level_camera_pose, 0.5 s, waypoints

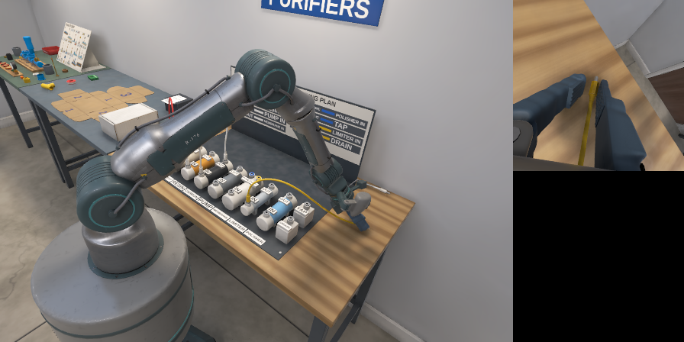R 378 712 723, 61 78 -10, 0 -13 -99, 22. Base. Camera 727, 2 57 82, 100 -4 0
R594678431561578490500487401022 B500500500

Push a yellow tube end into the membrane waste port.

R594679431561578491501487401000
